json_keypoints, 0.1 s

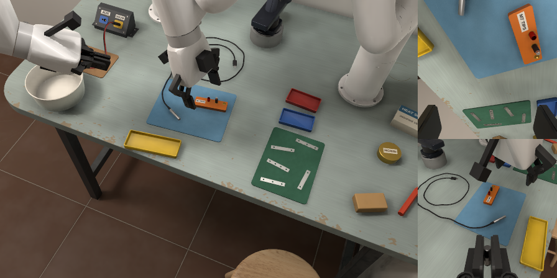R 484 -226 993, -55 69 -48, 78 62 0, 7. L 391 2 928, 4 32 -94, -99 14 0, 89. Camera 949 336 1679, -49 -28 -83, -51 86 1
{"right": {"points": [550.1, -308.2, 1050.8, 474.0, -234.1, 993.4, 494.7, -217.5, 993.5]}, "left": {"points": [386.3, -36.5, 1041.0, 337.3, 10.0, 927.8, 445.3, -5.0, 927.4]}}

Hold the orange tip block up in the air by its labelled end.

{"right": {"points": [557.0, -320.9, 1048.4, 480.5, -242.9, 997.8, 496.0, -230.3, 997.8]}, "left": {"points": [371.9, -87.2, 1010.1, 311.4, -48.7, 899.5, 419.4, -34.2, 899.1]}}
